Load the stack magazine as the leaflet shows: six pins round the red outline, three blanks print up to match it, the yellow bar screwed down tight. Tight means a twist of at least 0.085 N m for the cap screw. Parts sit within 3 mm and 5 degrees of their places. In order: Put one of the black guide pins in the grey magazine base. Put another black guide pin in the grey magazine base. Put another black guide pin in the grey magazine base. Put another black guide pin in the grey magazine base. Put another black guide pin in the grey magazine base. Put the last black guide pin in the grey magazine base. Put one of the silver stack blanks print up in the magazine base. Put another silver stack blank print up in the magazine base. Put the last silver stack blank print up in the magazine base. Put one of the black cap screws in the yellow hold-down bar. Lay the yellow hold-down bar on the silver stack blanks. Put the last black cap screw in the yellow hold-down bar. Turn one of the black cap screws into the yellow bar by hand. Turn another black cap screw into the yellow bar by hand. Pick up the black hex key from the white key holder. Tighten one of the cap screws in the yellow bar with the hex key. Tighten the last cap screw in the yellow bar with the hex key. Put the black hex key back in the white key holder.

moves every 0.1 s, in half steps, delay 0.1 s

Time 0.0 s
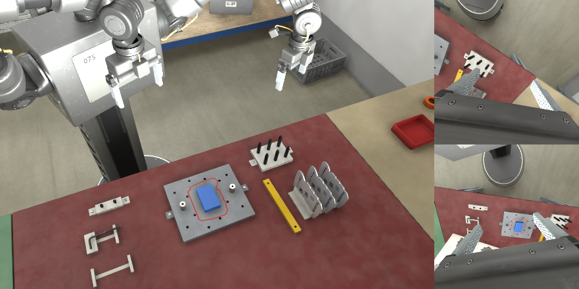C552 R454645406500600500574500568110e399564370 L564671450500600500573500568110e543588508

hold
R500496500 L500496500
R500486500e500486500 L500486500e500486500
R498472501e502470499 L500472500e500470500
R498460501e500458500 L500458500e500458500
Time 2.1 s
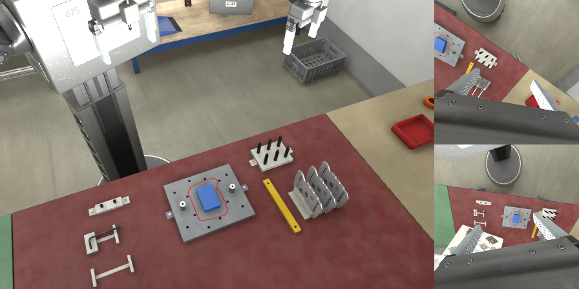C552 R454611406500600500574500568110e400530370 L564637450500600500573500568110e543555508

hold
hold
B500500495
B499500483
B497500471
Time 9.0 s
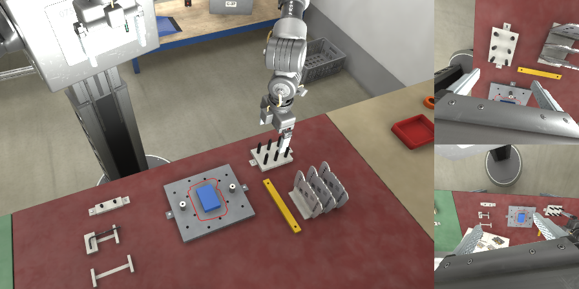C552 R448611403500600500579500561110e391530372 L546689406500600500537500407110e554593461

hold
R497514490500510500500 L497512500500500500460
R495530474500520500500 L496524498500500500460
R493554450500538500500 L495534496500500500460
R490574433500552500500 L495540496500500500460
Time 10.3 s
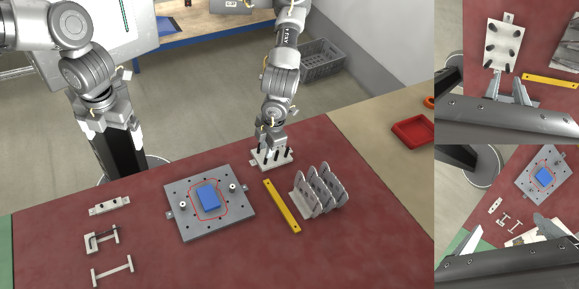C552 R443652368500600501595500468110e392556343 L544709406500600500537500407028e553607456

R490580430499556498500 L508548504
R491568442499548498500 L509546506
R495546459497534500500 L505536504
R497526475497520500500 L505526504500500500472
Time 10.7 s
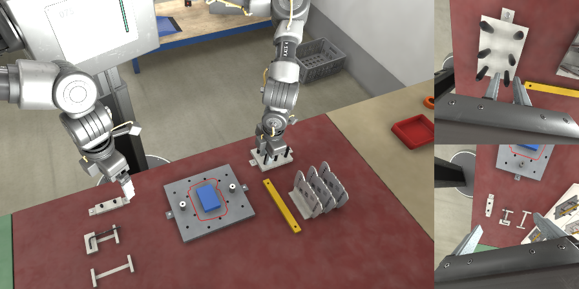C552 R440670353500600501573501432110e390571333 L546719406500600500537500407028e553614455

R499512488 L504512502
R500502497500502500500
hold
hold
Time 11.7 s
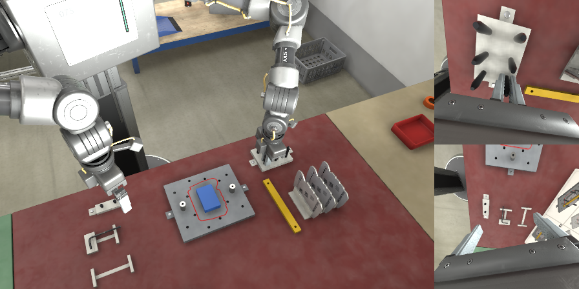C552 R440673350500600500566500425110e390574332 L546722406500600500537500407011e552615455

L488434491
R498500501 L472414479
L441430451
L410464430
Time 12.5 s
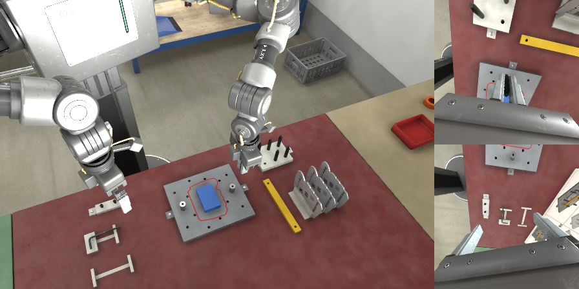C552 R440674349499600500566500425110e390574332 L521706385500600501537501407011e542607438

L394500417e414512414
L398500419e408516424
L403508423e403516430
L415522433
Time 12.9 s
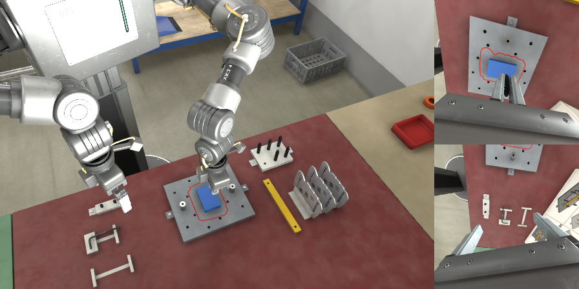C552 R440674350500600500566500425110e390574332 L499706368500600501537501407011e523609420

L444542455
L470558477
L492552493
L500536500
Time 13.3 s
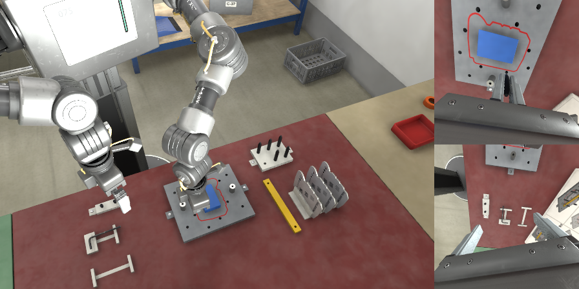C552 R440674349500600500566500425110e390574332 L488716360500600501537501407011e507617411

L501516502
hold
hold
hold
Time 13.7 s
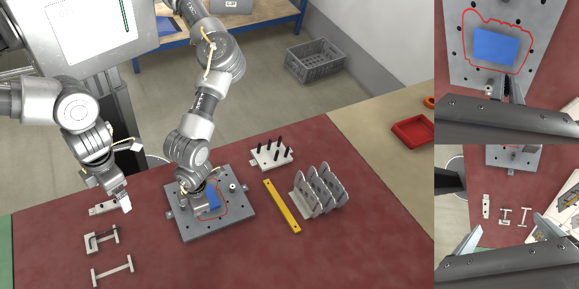C552 R440674350500600500566500425110e390574332 L488719360500600501537501407011e506620410

hold
hold
hold
L500500500
L499504498
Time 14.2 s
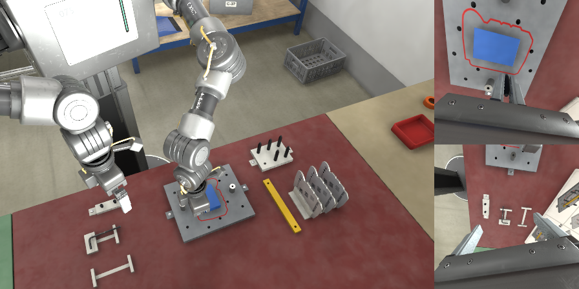C552 R440674350500600500566500425110e390574332 L488719360500600501537501407011e506620410

L497508500
L497508500
L500508500
L501510502
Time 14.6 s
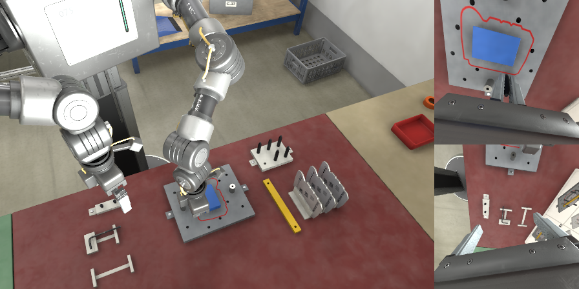C552 R440674350500600500566500425110e390574332 L488720359500600501537501407011e505621410

L501510502
L500508500
L500508500
hold
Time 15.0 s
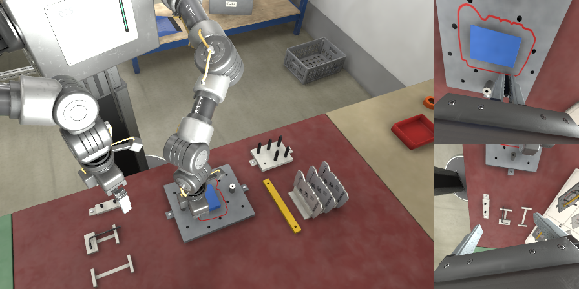C552 R440674350500600500566500425110e390574332 L488722359500600501537501407011e505623410

hold
L500500500500500500517
hold
hold
hold
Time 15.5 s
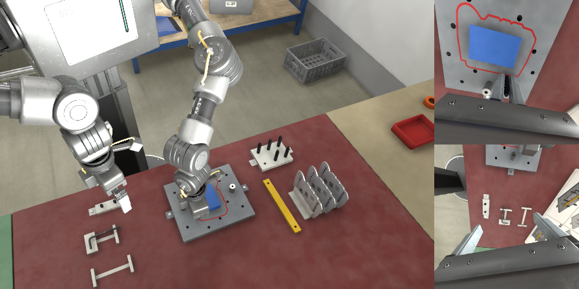C552 R440674350500600500566500425110e390574332 L488723359500600501537501407013e504623410

L500500500
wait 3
L500496500
L500482500
L502464503
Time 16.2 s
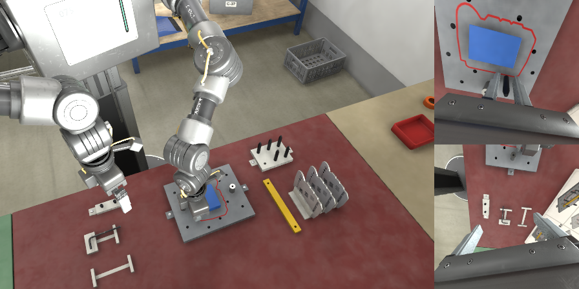C552 R440674350500600500566500425110e390574332 L488722359500600501537501407028e505622410

L516436518
L534422539
L560442567e594446552
L585474594e611464569
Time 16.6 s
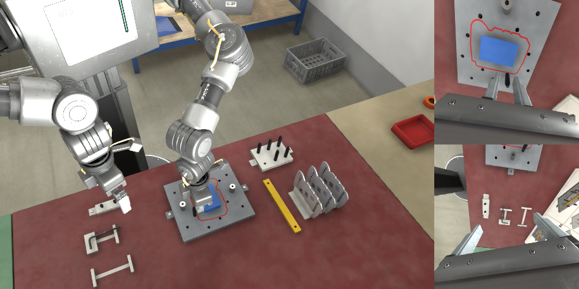C552 R440674349500600500566500425110e390574332 L491711363500600500537500407028e513614413

L594496607e612480584
L596500608e604488592
L593502608e596490598
L592500606e584488602
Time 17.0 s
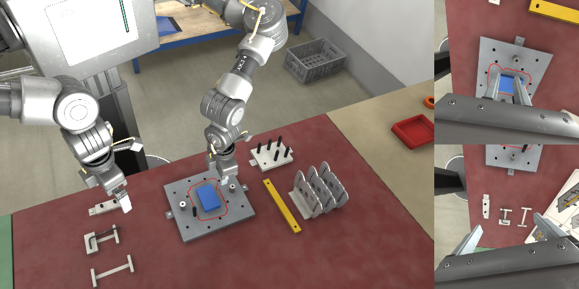C552 R440674350500600500567500425110e390574332 L510708384500600500537500407028e536609430

L592500606e574490607
L592502604e567492610
L581516592e549504596
L569532576500502500500e536512578
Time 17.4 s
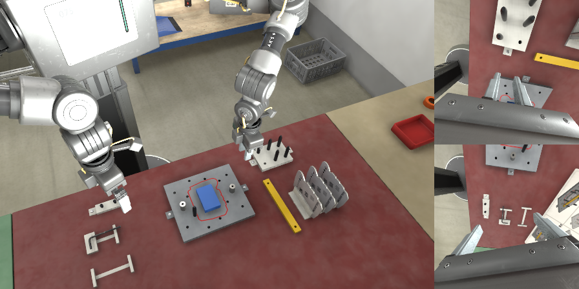C552 R440673350500600500566500425110e390574332 L529708406500600500537500407028e552607453

L549552549
L530566523
L513558508
L507538502502500499472
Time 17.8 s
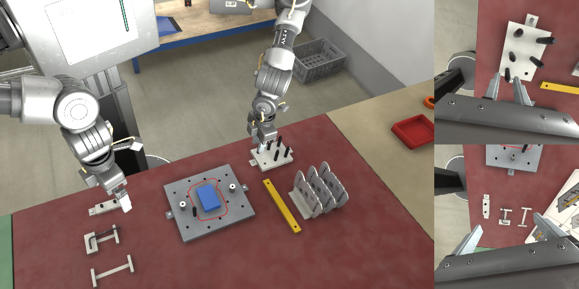C552 R440673350500600500566500425110e390574332 L540718418500600500536500407028e557612464

L503516500
L501504502
hold
hold
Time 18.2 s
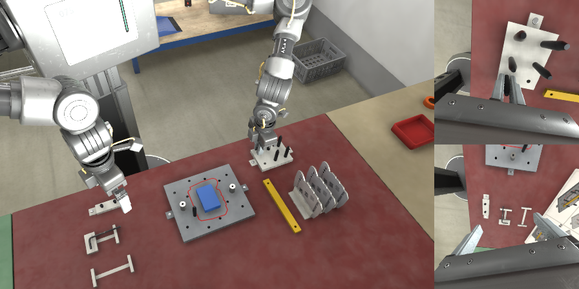C552 R440674350500600500566500425110e390574332 L541723418500600501536501407011e556616464

hold
hold
hold
L500484500
L497464500
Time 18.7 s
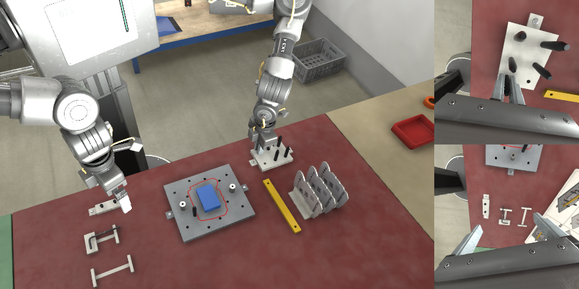C552 R440674350500600500566500425110e390574332 L541723418500600501536501407011e556616464

L487434492
L473416480500500500500e498442491
L441432457e481454454
L409462435e467478422
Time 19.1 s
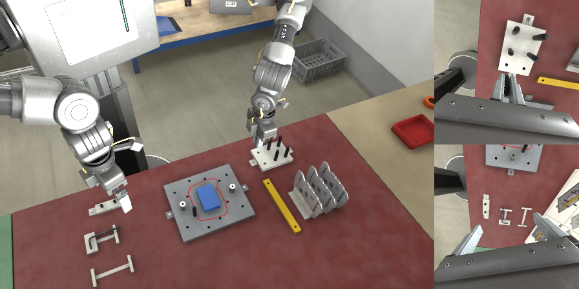C552 R440674350499600500566500425110e390574332 L535708413500600500536500407011e555606461

L394486424e453502403
L389496421e441506397
L390502422e436510401
L391498424498498501500e428508406
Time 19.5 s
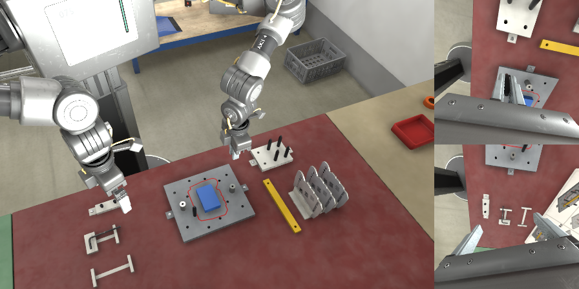C552 R440674349499600500566500425110e390574332 L515706399500600501536501407011e547606445

L391498424
L391502424
L399510428
L413520437
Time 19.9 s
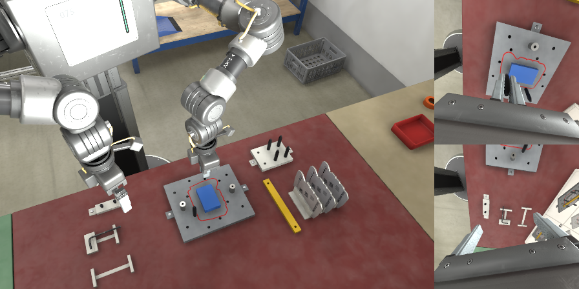C552 R440674350500600500566500425110e390574332 L490707381500600501537501407011e526610422

L439542458
L470558480e459538475
L491552494e480532490
L500534500
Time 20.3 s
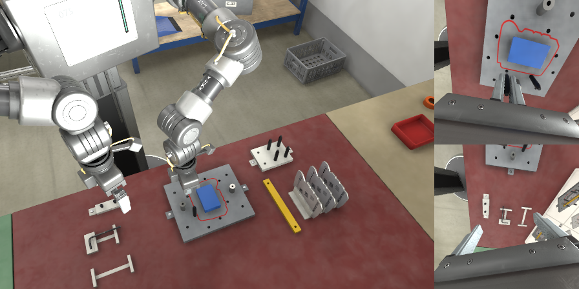C552 R440673349500600500566500425110e390574332 L481716375500600501537501407011e517616415

L501516502
L500504500
hold
hold
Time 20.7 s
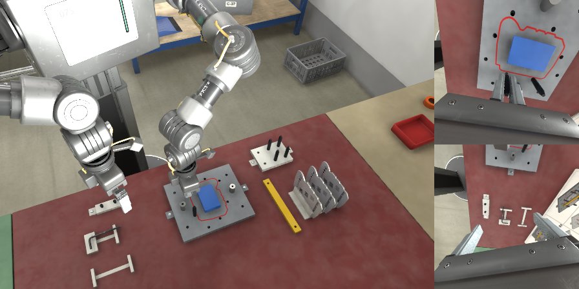C552 R440674350500600500566500425110e390574332 L481719375500600500537500407011e516619415

hold
hold
L501502502
L500506500
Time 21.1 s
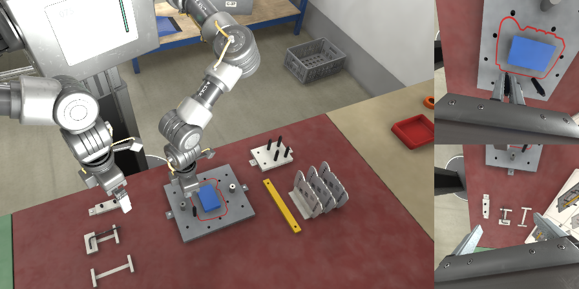C552 R440674350500600500566500425110e390574332 L481719375500600500537500407011e516619415

L498508501
L498508501
L500508500
L500510500
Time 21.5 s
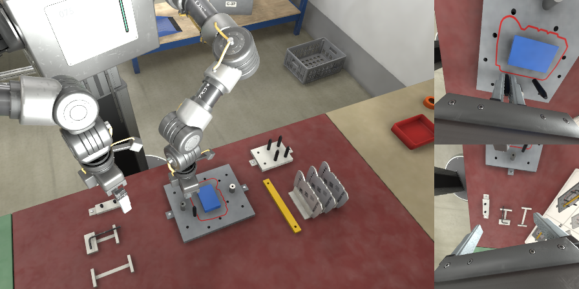C552 R440674350500600500566500425110e390574332 L481721375500600500537500407011e515620415

L500510500
L500510500
L500506500
hold
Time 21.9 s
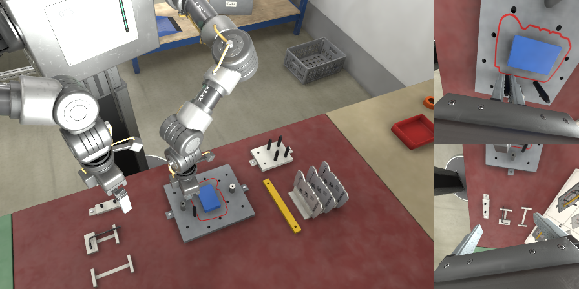C552 R440674350500600500566500425110e390574332 L481723375500600500537500407011e515622415

hold
L500500500500500500517
hold
hold
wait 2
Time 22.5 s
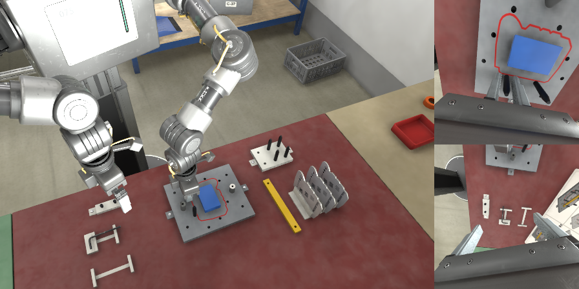C552 R440674350500600500566500425110e390574332 L481723375500600500537500407028e515622415

hold
L498496501
L498484501
L503468500
L512440506
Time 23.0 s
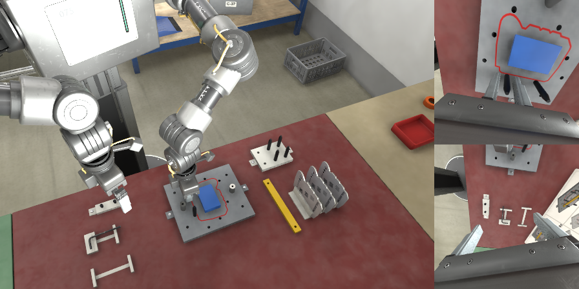C552 R440674350500600500566500425110e390574332 L481722375500600500537500407028e515621415

L529422516
L565438531
L596470546e576464556
L615490554
